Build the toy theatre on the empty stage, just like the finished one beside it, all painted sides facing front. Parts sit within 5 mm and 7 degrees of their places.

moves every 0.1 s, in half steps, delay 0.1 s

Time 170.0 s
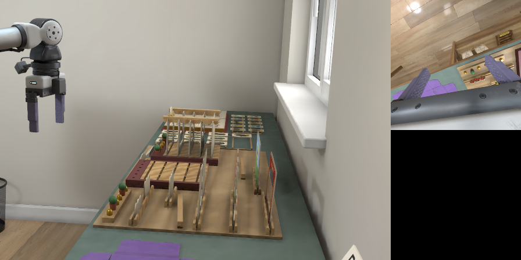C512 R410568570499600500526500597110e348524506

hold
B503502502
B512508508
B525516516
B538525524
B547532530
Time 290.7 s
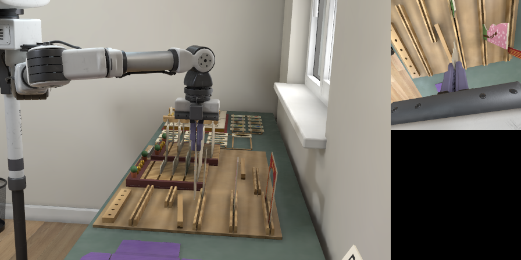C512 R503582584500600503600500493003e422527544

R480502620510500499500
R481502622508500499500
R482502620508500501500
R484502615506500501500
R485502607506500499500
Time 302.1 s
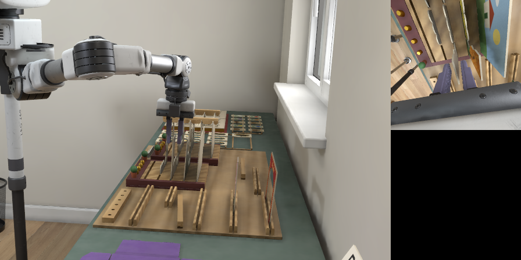C512 R487592636497600499600503492021e442523559

hold
R500478500500500500505
R501456496
R514444482
R529450464
R550468440
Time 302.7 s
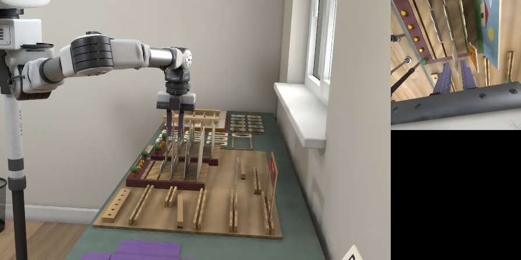C512 R488584634497600500600503492025e440520559

R566490422
R574502409500500498500
R576506407
R576506407
R576504407499500496500
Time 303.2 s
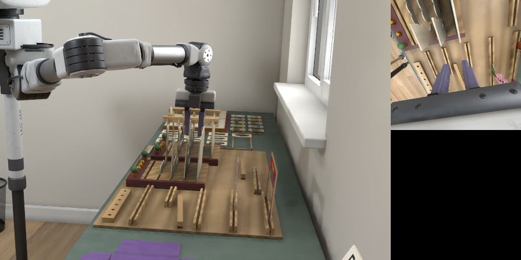C512 R505582614497600500600503493026e438523555

R578504406
R576506407
R574506411498500498500
R569504418
R556502436
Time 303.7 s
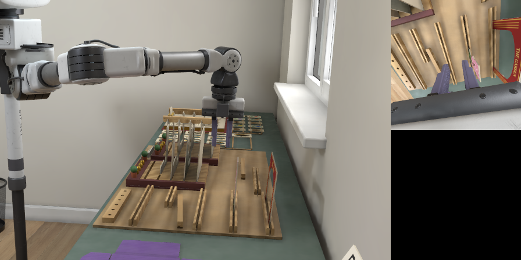C512 R524583591498600500600501493026e442527558

R540502454
R521502477
hold
hold
R500498500
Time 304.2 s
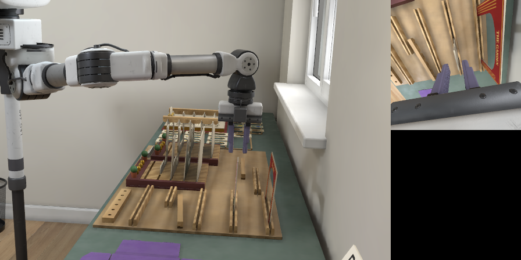C512 R531584583499600500600501493026e444528560

hold
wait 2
R498522502
R494542503
R494554503
R498546502
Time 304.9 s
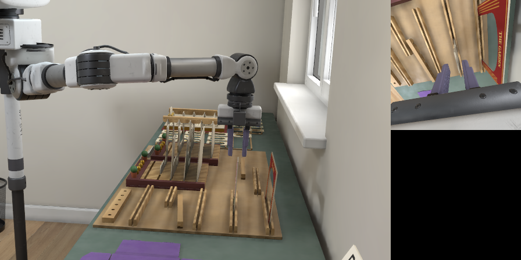C512 R530589583499600499600501492026e444531558

R500528502
R500512500
R500502500
hold
hold
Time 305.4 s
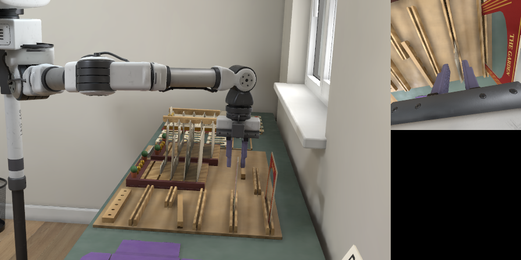C512 R530594583499600499600501493026e444533558

R500500500500500498475
hold
R500500500500500500500
hold
R500500500
hold
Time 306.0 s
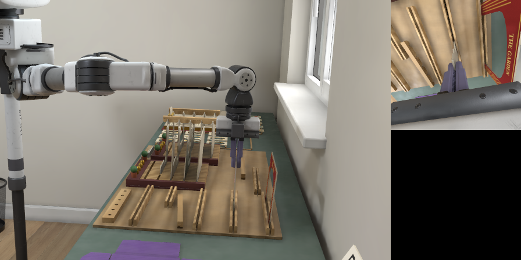C512 R530594583499600499600500493003e444533558

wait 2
R500478500
R498458502
R485442508
R466444517502500500500
R438462533
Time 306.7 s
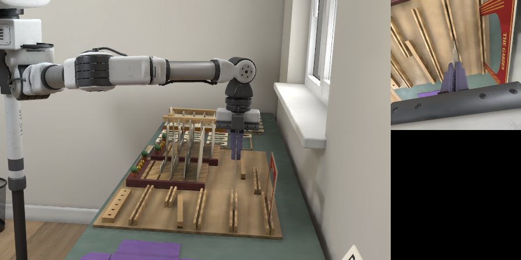C512 R529585584500600499600500493003e441528557

R416484546504500499500
R401498554506500501500
R397502555508500501500
R397502557508500501500
R397502559508500501500
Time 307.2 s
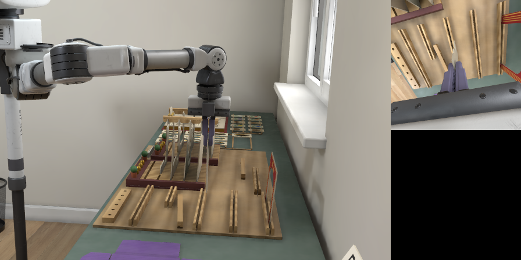C512 R506582596501600503600500493003e426525547

R399502561508500501500
R402502566508500501500
R412502577508500501500
R425500587506500501500
R445500597506500501500
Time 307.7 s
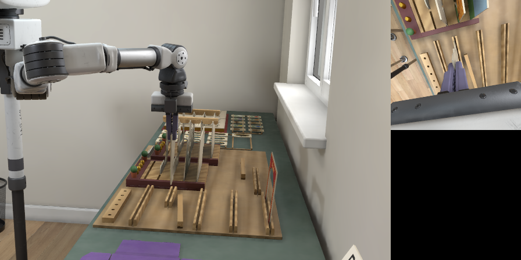C512 R483582612501600509600500492003e418524544

R461500598
R479502582e548498524
R490502558
R496508531
R500514512
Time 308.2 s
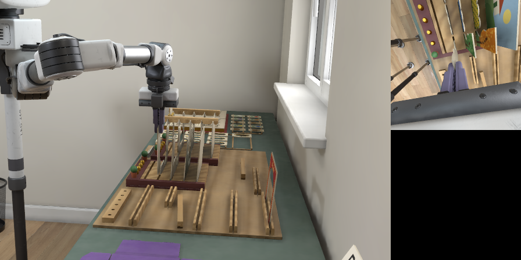C512 R475583632500599511600500492003e427522549

R500512502
hold
hold
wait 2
R501506504
R501512506
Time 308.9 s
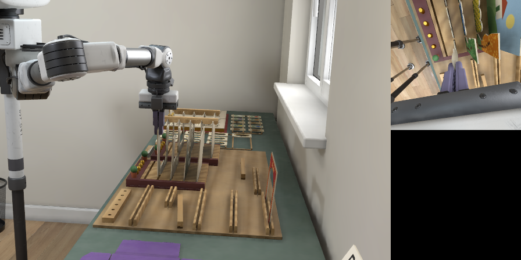C512 R475584632500599511600500492003e428523549

R501516506
R500516502
R499510494
R499506492
R500510502492498499500
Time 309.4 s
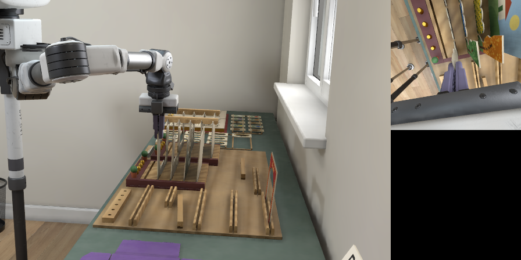C512 R475588632501599511600500492003e428525548

R502518518482498501500
R501522524480500501500
R503520520484500502500
R506512511493500505500
R509506505499500508500
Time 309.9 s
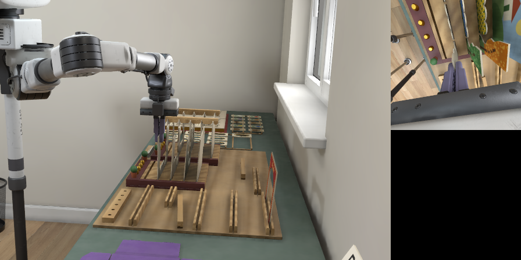C512 R476592636499600499600500493003e438521557

R506502501
hold
hold
R500502500502500500518
hold
hold
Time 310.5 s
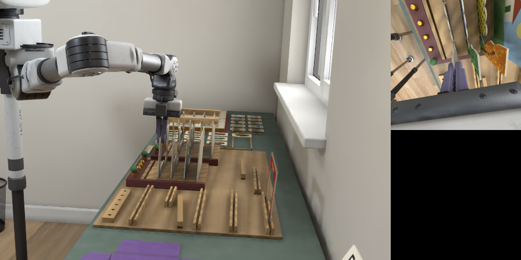C512 R477592636496600499600504493003e439521557

hold
hold
hold
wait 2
R500480500500500500512
R502458500
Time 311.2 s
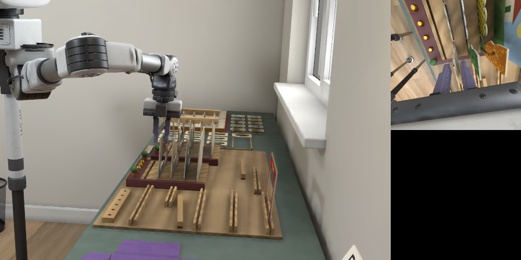C512 R477592636496600499600504493021e438521557

R515444492
R534448481
R562466465
R584488454500500498500
R598502448
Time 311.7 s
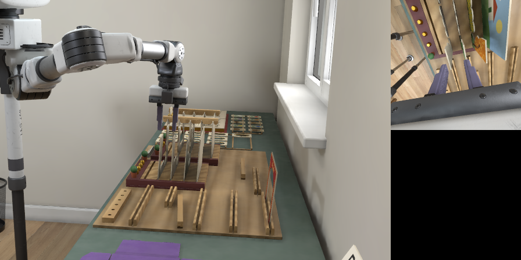C512 R485581632496600499600504493033e438518557

R601504445
R601504445500500498500
R601504443
R601504445499500496500
R603504445
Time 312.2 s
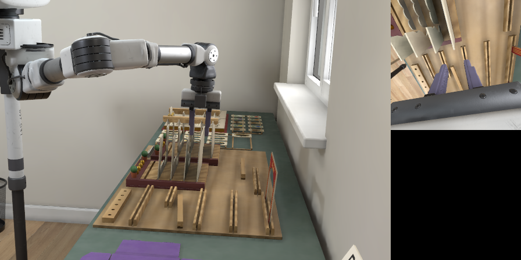C512 R513582617497600500600503493033e444523561

R603504445
R601504445
R601504445499500496500
R601504445
R600504448
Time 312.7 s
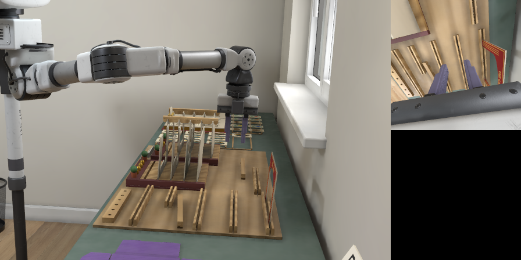C512 R539583603499600500600501493033e455528571

R592504453
R573504461
R551504473
R528500486
hold
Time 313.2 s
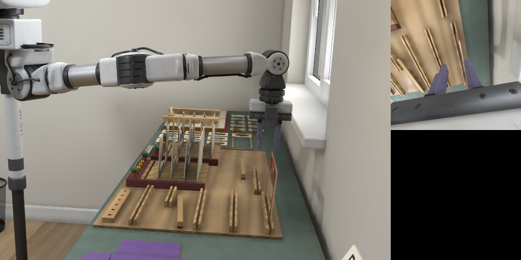C512 R554584595499600500600501493033e465532588

hold
hold
hold
R496520503
R492540503
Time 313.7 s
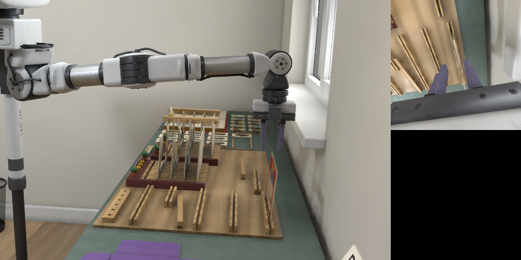C512 R555584595499600500600501493033e465532588

R494552503
R498546500
R500530500
hold
hold
